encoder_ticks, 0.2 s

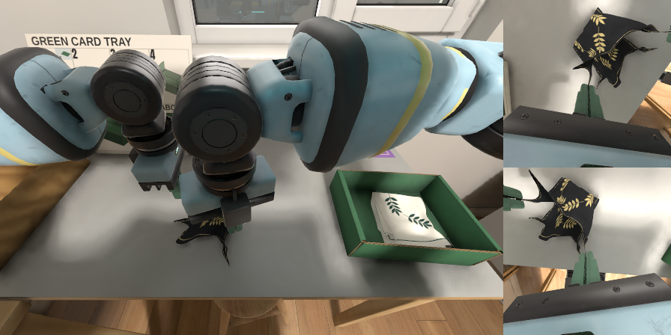R joints 140 10 -89 109 104 -89 80, 395 29 861, 1 0 -100, 33 -94 0, 2. L joints 128 38 -81 113 96 -99 -11, 474 144 846, 0 0 -100, -100 -6 0, 2. Torso joints 252. Base. Head 0 46. Camera 241 0 1153, 70 0 -72, 0 -100 0
3644,2159,1035,3287,3228,1038,2958,2,3508,2475,1130,3333,3137,922,1925,2,252,0,0,2048,2047,2569

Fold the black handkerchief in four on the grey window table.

3642,2155,1031,3294,3222,1043,2972,0,3504,2481,1129,3343,3134,925,1929,0,252,0,0,2048,2047,2568
